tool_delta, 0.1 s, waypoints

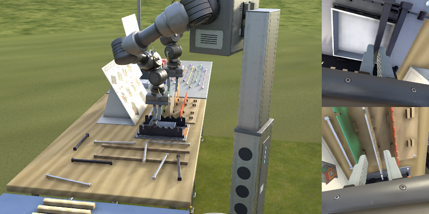R 70 558 2068, 0 100 0, 99 0 -16, 32. L -11 639 1818, 0 100 0, -99 0 15, 9. Base. Camera 708, 0 31 95, 100 -1 0

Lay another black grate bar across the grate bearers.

R499499500500500500500 L500500510500500501491
